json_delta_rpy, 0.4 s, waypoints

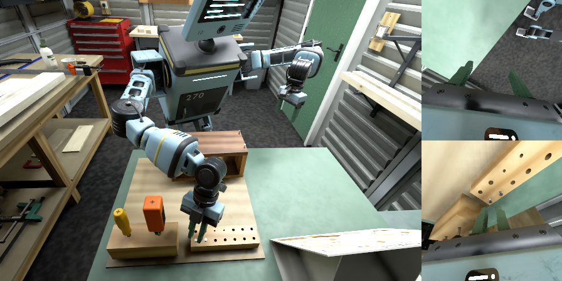R 686 -309 881, 24 -32 -92, 80 59 0, 19. L 417 261 997, 0 0 -100, -100 -5 0, 80. Base. Camera 941 -423 1461, -68 39 -63, 47 88 4

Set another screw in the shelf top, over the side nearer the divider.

{"right": {"position": {"x": -0.4, "y": -0.2, "z": -21.2}, "rotation": {"roll": 0.0, "pitch": -0.1, "yaw": 0.0}}, "left": {"position": {"x": 0.0, "y": 0.0, "z": -0.1}}, "base": {"forward": 0.0, "left": -0.1, "turn_left": 0.0}}
